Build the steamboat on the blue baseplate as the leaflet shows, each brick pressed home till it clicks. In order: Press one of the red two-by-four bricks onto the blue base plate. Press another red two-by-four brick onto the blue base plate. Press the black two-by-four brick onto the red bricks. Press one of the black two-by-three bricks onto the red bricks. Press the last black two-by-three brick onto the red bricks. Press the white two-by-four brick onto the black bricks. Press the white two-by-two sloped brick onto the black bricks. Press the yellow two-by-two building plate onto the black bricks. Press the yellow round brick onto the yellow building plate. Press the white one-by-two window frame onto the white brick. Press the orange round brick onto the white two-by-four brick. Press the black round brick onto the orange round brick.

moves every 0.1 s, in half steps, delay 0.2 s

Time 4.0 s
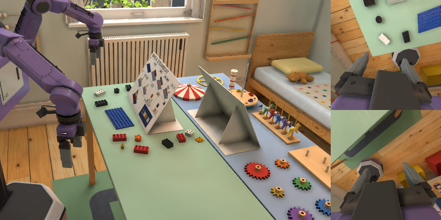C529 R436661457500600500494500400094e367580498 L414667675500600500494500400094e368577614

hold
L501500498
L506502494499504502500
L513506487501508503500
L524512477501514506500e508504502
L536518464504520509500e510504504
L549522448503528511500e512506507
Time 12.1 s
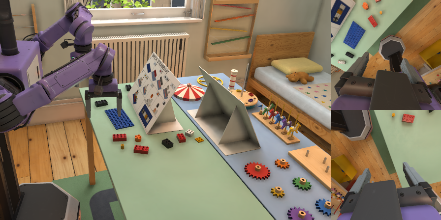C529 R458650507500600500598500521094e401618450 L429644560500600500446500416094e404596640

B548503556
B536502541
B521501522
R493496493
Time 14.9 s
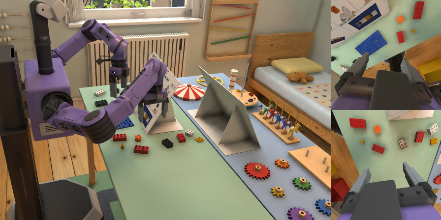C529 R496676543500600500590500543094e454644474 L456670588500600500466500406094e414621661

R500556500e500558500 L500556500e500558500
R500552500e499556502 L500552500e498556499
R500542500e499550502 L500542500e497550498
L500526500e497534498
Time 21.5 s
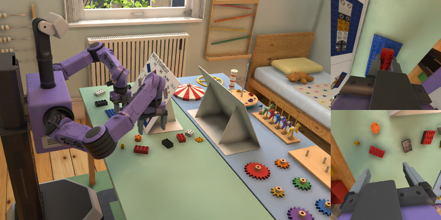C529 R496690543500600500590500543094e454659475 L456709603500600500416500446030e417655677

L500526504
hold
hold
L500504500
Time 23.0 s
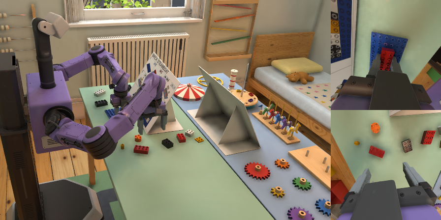C529 R496690543500600500590500543094e454659475 L456715606500600500410500456030e417660680

L500522500
L500526500
L500530500
hold
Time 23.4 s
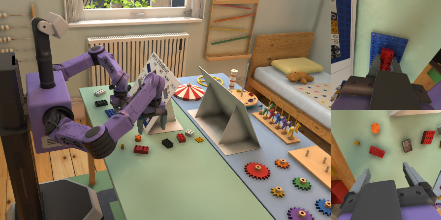C529 R496690543500600500590500543094e454659475 L456716606501600500410501456030e417660680

L500522500
L500512500
L500502500
L500500500e500502500
Le502506501
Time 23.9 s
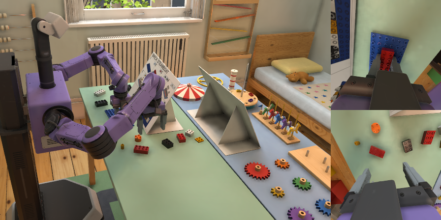C529 R496690543500600500590500543094e454659475 L456717606501600500410501456030e417661680

hold
hold
hold
hold
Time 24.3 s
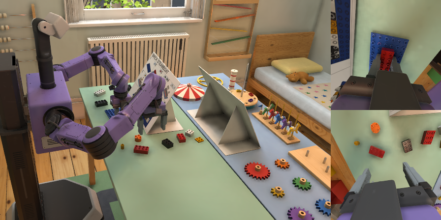C529 R496690543500600500590500543094e454659475 L456716606500600500410500456030e417661681

L500500500500500500514
hold
hold
hold
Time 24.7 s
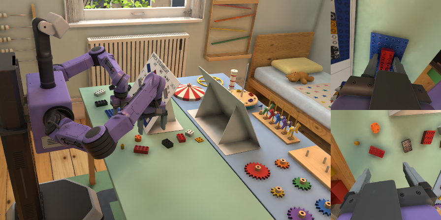C529 R496690543500600500590500543094e454659475 L456716606500600500410500456044e417661680

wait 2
R489498503500488500500 L500480500
R478494505500474500491 L499460506500500500503
R466496510500462500500 L499438532500502500500
R459500510500454500492 L495432565500504500500e457474539
R460512511500450500500 L491448602e439492566
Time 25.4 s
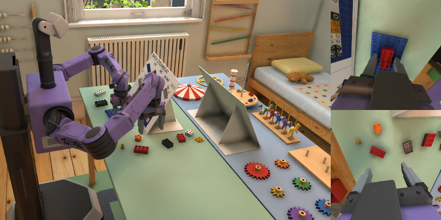C529 R495690544500600500587500549085e453659475 L456713607500600500410500456047e417660680

R466524510500448500491 L485468627500506500500e424510582
R474536508500448500500 L476488642501506503500e411522591
R481542505500448500492 L468496647502506501503e401526589
R483546504499448502500 L460500649502506501500e392530584
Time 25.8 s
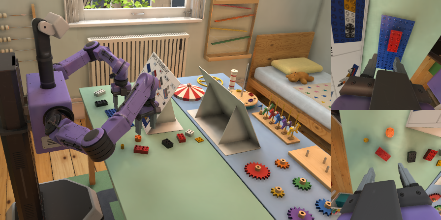C529 R489692545500600500572500570068e453660473 L455706621501600500409501458047e409658688

R486548503500448500492 L456502649502506501500e384534579
R492548502500448500500 L451502648502506501500e381536568
R493548503500446500500 L451502648501506503500e381534556
R494548501500446500500 L457500650502506501500e386534545
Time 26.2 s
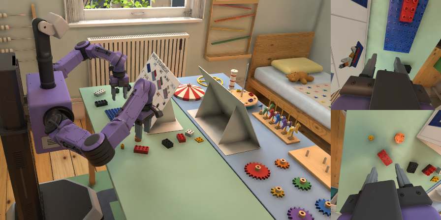C529 R487698546500600500550500586052e453664472 L449705643501600500408501461050e393662701

R496550500500448500500 L466500651501506503500e394536536
R497550501500458500500 L484500652502506501500
R500546500500468500497 L506502651502506501500
R500534500500482500497 L532502646502506501500
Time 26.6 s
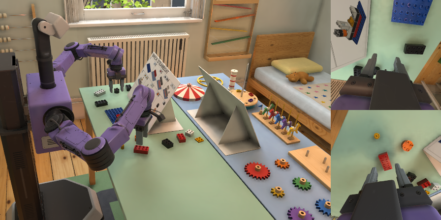C529 R486706546500600500525500597052e453668471 L443705665501600499407500464050e376667709

L555504639502506501500
L571508626502506501500
L574514609502506501500e548516494
L561526577e538518495
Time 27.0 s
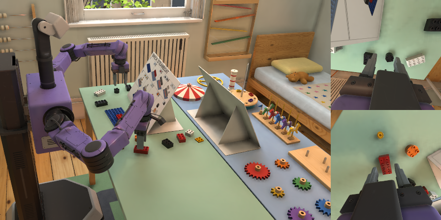C529 R486711546500600500514500599049e452670470 L448705687500600499406500467050e369671711

L542536549e530522497
L522532525501502498500
hold
hold
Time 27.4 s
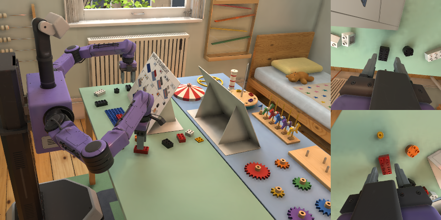C529 R486711546500600500514500599049e452670470 L456709699499600499405499469050e375673710

hold
hold
R500514500
R498528499
R498540499
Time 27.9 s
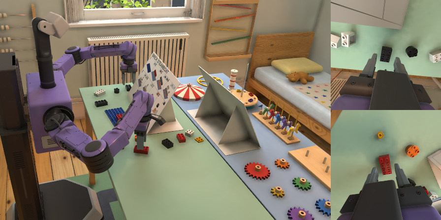C529 R486711546500600500514500599049e452670470 L457711700500600500405500470050e376674710

R498540499
R498530499
hold
hold
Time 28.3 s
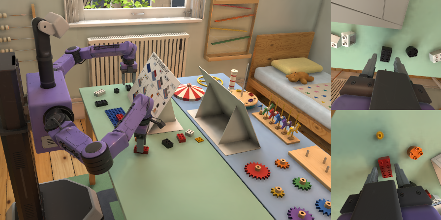C529 R486716546500600500514500599049e452671470 L457711700500600500405500470050e376674710

hold
hold
R500500500502500501460
R500500500502500501460
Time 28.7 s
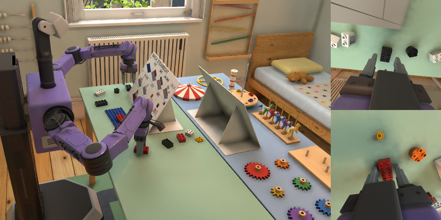C529 R485718546500600500514500599049e452672469 L457711700500600500405500470050e376674710

R500500500500500500460
R500500500500500500490
R500500500500500500490
R500500500500500500490
hold
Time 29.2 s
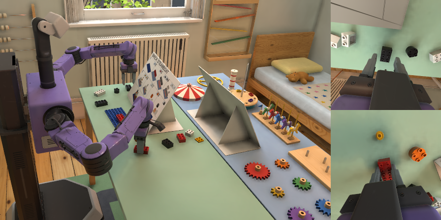C529 R485718546500600500514500599031e452672469 L457711700500600500405500470050e376674710

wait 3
R499478502500502500500
R498456508500508500500
R487428529500520500500
R472414558500532500500
R456424590499540502500e546436563
R446444615499544502500e555432583
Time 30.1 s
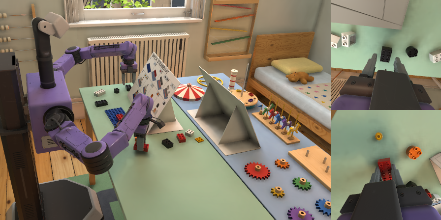C529 R485713547500600500517500598031e452670470 L457711700500600500405500470050e376674710

R437470630499546502500
R434486638500548500500
R430494640502548501500
R431498643503548499500e537434624
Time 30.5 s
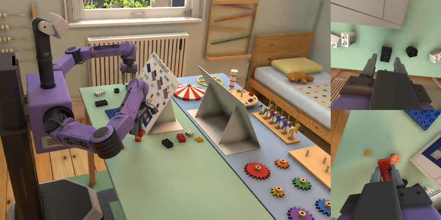C529 R478703561500600499538501592031e460660481 L457711700500600500405500470050e376674710

R431500643503548499500e530438631
R431502643503548499500e521444637
R431500643503548499500e509444642
R429500642502548501500e495448645
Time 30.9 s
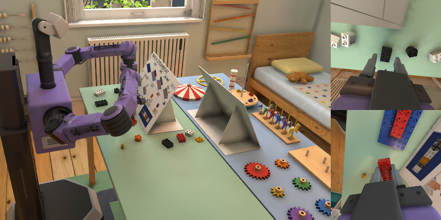C529 R468702583500600499560501580031e466649499 L457711700500600500405500470050e376674710

R430500640502548501500e485454643
R435502633502546501500e476462638
R445510616503540499500e476474619
R454516594503532499500e479486595
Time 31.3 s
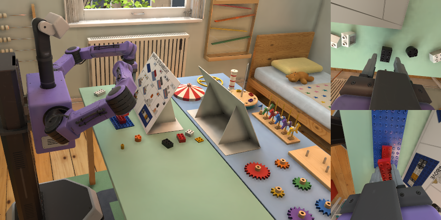C529 R457702604500600499578501562031e466641521 L457711700500600500405500470050e376674710

R471526562503522499500
R484532534503514499500
R495532516
R499528506
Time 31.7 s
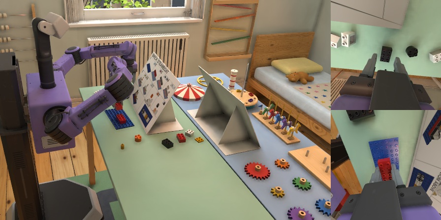C529 R449704619500600499588501547031e463637538 L457711700500600500405500470050e376674710

R499520502
hold
R500504500
hold
